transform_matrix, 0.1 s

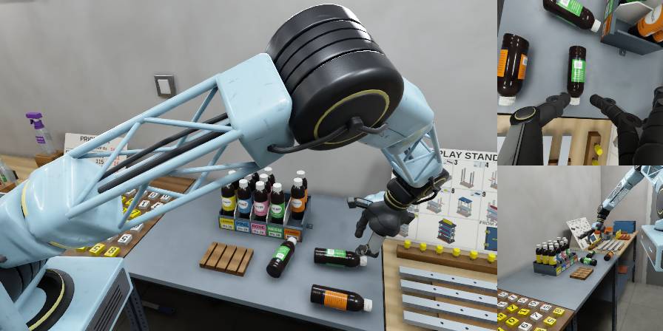R 474 -615 104, 26 30 -92, 96 -12 24, 34, tips 0 -30 176, 30 125 157, 0 28 178, -30 125 157. Base. Camera -229 -406 717, 88 11 -47, 9 -99 -6
matrix: 0.039 0.964 0.264 0.474 0.948 -0.119 0.295 -0.615 0.316 0.239 -0.918 0.104; gripper: 0.034; thumb: 0.000 -0.030 0.176; index: 0.030 0.125 0.157; middle: 0.000 0.028 0.178; ring: -0.030 0.125 0.157
base: 0.000 0.000 0.000

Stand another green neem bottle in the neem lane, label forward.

matrix: 0.048 0.949 0.313 0.470 0.940 -0.148 0.307 -0.641 0.337 0.279 -0.899 0.076; gripper: 0.035; index: 0.030 0.124 0.158
